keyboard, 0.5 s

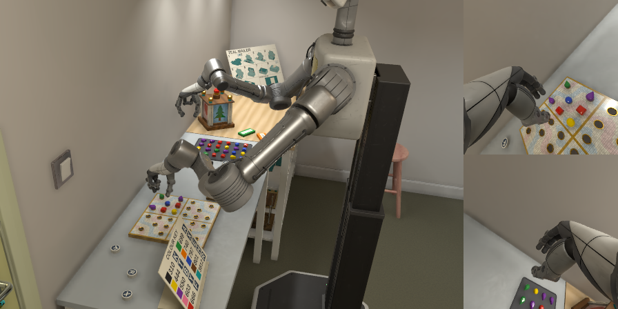R -159 738 1747, 0 100 0, -98 0 19, 39, tips 14 23 134, 25 78 135, 7 78 136, -11 44 71. L -221 873 1332, -3 100 2, 86 3 -52, 40, tips 14 -23 134, 26 -79 136, 7 -78 136, -11 -43 71. Base. Camera 990, 2 47 88, 100 -4 0

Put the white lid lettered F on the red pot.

L> a70 f7 s100 k1 l1
